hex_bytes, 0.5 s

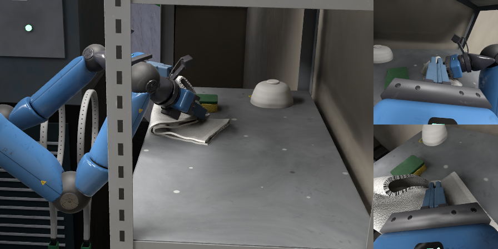R 42 483 1415, 58 54 60, 72 0 -69, 4. L -43 391 1457, 86 1 -51, -51 0 -86, 4. Camera 1885, 1 34 94, 100 -2 0

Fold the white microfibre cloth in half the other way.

8618047E3800800800FFF8007FF7FF800800800FF3
